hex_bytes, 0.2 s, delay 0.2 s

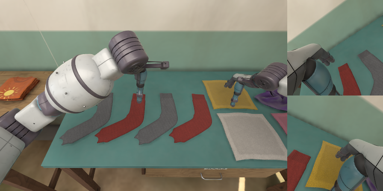R 477 548 548, -5 100 3, 21 -2 98, 119, tips 21 -14 152, 30 130 154, 6 130 155. L -17 407 449, 0 100 0, 0 0 -100, 119, tips 22 14 152, 30 -130 154, 6 -130 154. Base. Head 0 46. Camera 1458, 0 72 70, 100 0 0

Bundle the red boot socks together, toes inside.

96B86D79D81A7C977E000800800800800800800800800800800800800800800800000800800800800800800800800800800800800800800
